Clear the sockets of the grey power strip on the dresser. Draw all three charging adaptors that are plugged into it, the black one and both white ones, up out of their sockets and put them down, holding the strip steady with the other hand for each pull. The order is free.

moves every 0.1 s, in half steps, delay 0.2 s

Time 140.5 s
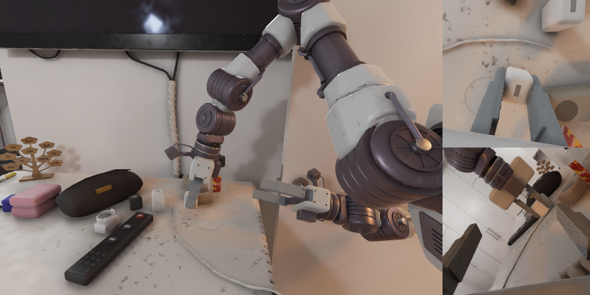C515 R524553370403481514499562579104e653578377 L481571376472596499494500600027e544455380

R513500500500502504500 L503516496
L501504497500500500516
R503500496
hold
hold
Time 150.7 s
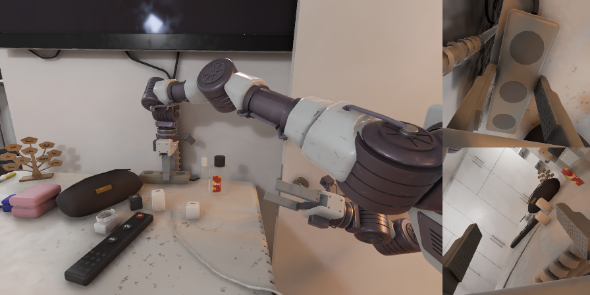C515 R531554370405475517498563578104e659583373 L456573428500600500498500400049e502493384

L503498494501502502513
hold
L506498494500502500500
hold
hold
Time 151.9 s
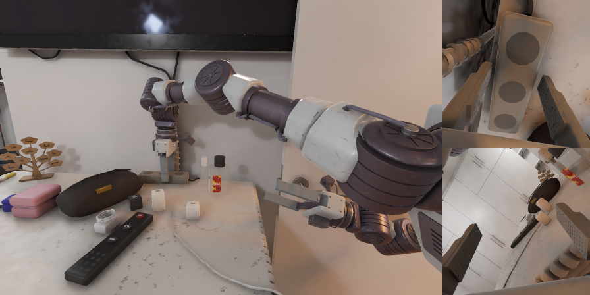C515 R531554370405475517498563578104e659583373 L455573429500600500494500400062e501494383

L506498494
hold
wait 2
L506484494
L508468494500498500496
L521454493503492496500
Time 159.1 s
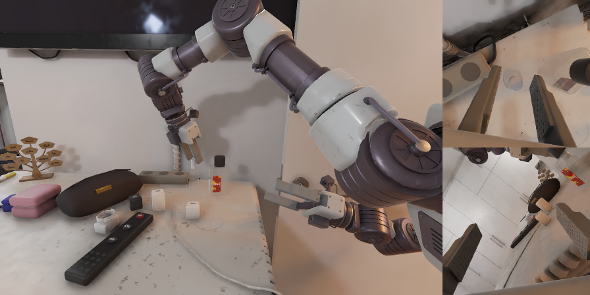C515 R531554370405475517498563578104e659582373 L481553419530590531572500431040e511463371

L484440436496468502500
L481438426495464503519
L482442428495466503500
L485450438496472502511
L488466457496480502500
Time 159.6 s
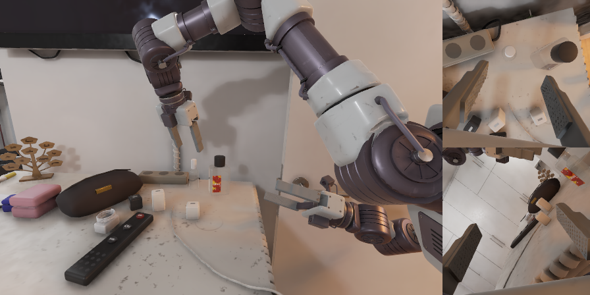C515 R531554370405475517498563578104e659582373 L477538407521592534585500448076e517452362

L493478470498488501500
L497488486498494501500
hold
hold
hold
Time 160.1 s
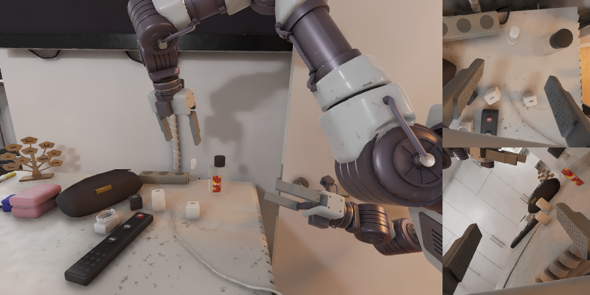C515 R531554370405475517498563578104e659582374 L475532399515593535591500459083e521447357

hold
L503498496
hold
hold
hold
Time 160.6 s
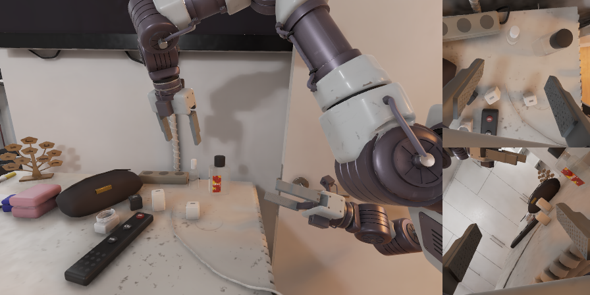C515 R531554370405475517498563578104e659582373 L475532399515593534591500459083e522446357

hold
hold
hold
hold
hold
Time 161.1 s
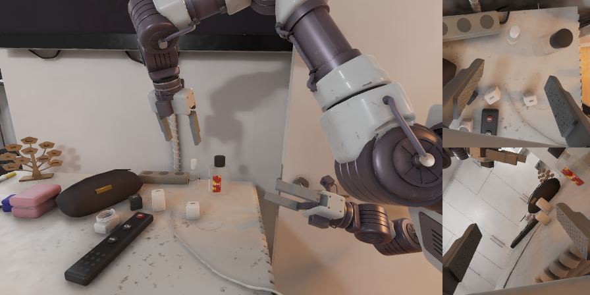C515 R531554370405475517498563578104e659582373 L475532399515593534591500459083e522446357

done
